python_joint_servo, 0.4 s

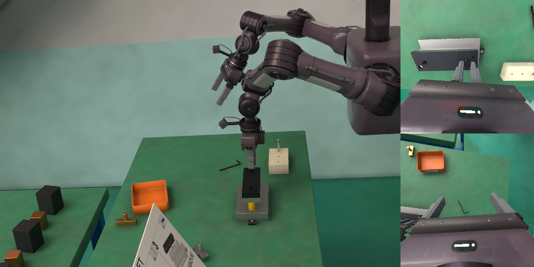R joints 100 52 -81 110 -84 -16 -47, 572 -200 285, 56 3 -83, 20 -97 10, 110. L joints 118 11 -126 102 -55 20 -8, 455 34 124, 2 0 -100, -12 -99 0, 16. Torso joints 769. Base. Camera 363 1847 1053, 13 -91 -41, -99 -10 -9
right.servo_j([1.744, 0.904, -1.410, 1.913, -1.463, -0.286, -0.828])
right.gripper.move(0.110)
left.servo_j([2.061, 0.195, -2.195, 1.788, -0.968, 0.342, -0.141])
left.gripper.move(0.016)
torso.move(0.769)
base.move(0.000, 0.000, 0.000)

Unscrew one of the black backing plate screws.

right.servo_j([1.742, 0.904, -1.411, 1.913, -1.460, -0.288, -0.828])
left.servo_j([2.102, 0.148, -2.263, 1.768, -0.889, 0.402, -0.935])
torso.move(0.770)
